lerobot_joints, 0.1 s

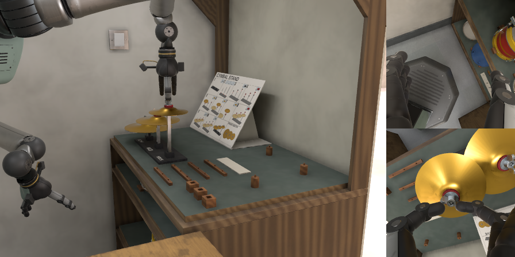R joints 115 53 -121 99 -78 13 103, 527 -357 1038, -1 0 -100, 86 51 -1, 15, tips 0 -18 129, 23 103 129, 0 16 130, -23 103 129. L joints 15 -4 -94 81 -71 -107 -83, 208 -81 712, 53 15 -83, 37 -93 6, 126, tips 0 76 145, 23 -74 147, 0 -74 147, -23 -74 147. Torso joints 804. Base. Camera -594 -1017 1254, 87 44 -24, 45 -89 -1
{"right_j1.pos": 115.0, "right_j2.pos": 53.2, "right_j3.pos": -120.9, "right_j4.pos": 99.2, "right_j5.pos": -77.8, "right_j6.pos": 12.8, "right_j7.pos": 102.8, "right_grip.pos": 12, "right_thumb_x.pos": 0.0, "right_thumb_y.pos": -17.6, "right_thumb_z.pos": 129.0, "right_index_x.pos": 23.0, "right_index_y.pos": 102.6, "right_index_z.pos": 129.2, "right_middle_x.pos": 0.0, "right_middle_y.pos": 15.6, "right_middle_z.pos": 130.5, "right_ring_x.pos": -23.0, "right_ring_y.pos": 102.6, "right_ring_z.pos": 129.1, "left_j1.pos": 15.4, "left_j2.pos": -3.9, "left_j3.pos": -94.4, "left_j4.pos": 81.4, "left_j5.pos": -71.0, "left_j6.pos": -107.2, "left_j7.pos": -82.6, "left_grip.pos": 100, "left_thumb_x.pos": 0.0, "left_thumb_y.pos": 75.7, "left_thumb_z.pos": 144.9, "left_index_x.pos": 23.0, "left_index_y.pos": -74.0, "left_index_z.pos": 146.6, "left_middle_x.pos": 0.0, "left_middle_y.pos": -74.0, "left_middle_z.pos": 146.6, "left_ring_x.pos": -23.0, "left_ring_y.pos": -74.0, "left_ring_z.pos": 146.6, "t1.pos": 803.9, "forward.pos": 0.0, "left.pos": 0.0, "turn_left.pos": 0.0}

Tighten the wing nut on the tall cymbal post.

{"right_j1.pos": 114.4, "right_j2.pos": 53.3, "right_j3.pos": -120.0, "right_j4.pos": 98.9, "right_j5.pos": -78.3, "right_j6.pos": 12.6, "right_j7.pos": 108.9, "right_grip.pos": 11, "right_thumb_x.pos": 0.0, "right_thumb_y.pos": -17.1, "right_thumb_z.pos": 128.4, "right_index_x.pos": 23.0, "right_index_y.pos": 102.5, "right_index_z.pos": 129.3, "right_middle_x.pos": 0.0, "right_middle_y.pos": 15.1, "right_middle_z.pos": 130.5, "right_ring_x.pos": -23.0, "right_ring_y.pos": 102.7, "right_ring_z.pos": 129.0, "left_j1.pos": 15.4, "left_j2.pos": -3.9, "left_j3.pos": -94.4, "left_j4.pos": 81.4, "left_j5.pos": -71.0, "left_j6.pos": -107.2, "left_j7.pos": -82.5, "left_grip.pos": 100, "left_thumb_x.pos": 0.0, "left_thumb_y.pos": 75.7, "left_thumb_z.pos": 144.9, "left_index_x.pos": 23.0, "left_index_y.pos": -74.0, "left_index_z.pos": 146.6, "left_middle_x.pos": 0.0, "left_middle_y.pos": -74.0, "left_middle_z.pos": 146.6, "left_ring_x.pos": -23.0, "left_ring_y.pos": -74.0, "left_ring_z.pos": 146.6, "t1.pos": 804.0, "forward.pos": 0.0, "left.pos": -0.1, "turn_left.pos": 0.0}
